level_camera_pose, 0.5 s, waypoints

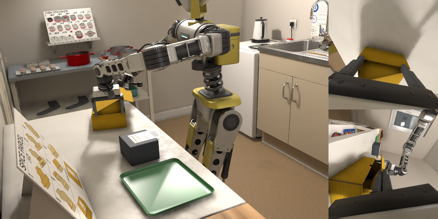R -219 468 1602, 17 0 -98, 42 -90 8, 2. L -274 499 1379, -4 97 22, -99 0 -17, 104. Base. Camera 1434, -2 34 94, 100 6 0
R445617650517500402542410508002 L432625595496597522401500483104 B500500500

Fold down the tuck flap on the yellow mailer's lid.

R438615649518499402583447515000 L432628594496598521402500483104
